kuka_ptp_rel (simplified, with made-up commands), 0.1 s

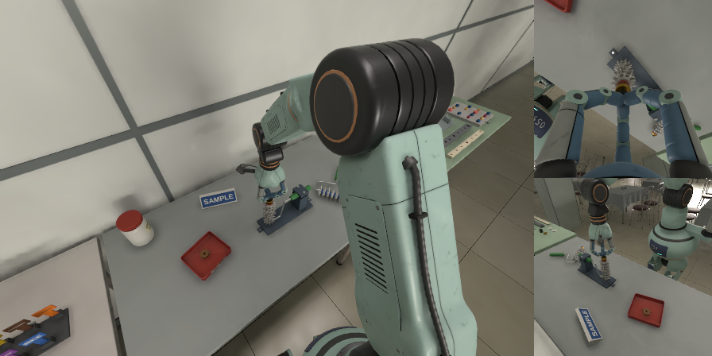R joints -2 25 104 0 45 60, 475 15 177, -1 0 -100, 53 -85 0, 0, tips 0 -7 132, 7 4 132, -6 4 133. Torso joints 292. Base. Camera 44 182 755, 65 -24 -72, -35 -94 0

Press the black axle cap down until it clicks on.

PTP_REL {A1 0.03, A2 0.38, A3 -0.07, A4 0.00, A5 -0.30, A6 -0.03}
GRIP(12.1)
SET_thumb({thumb_x 0.0, thumb_y 4.7, thumb_z -5.0})
SET_index({index_x -5.7, index_y -3.1, index_z -8.0})
SET_middle({middle_x 6.1, middle_y -3.5, middle_z -8.0})
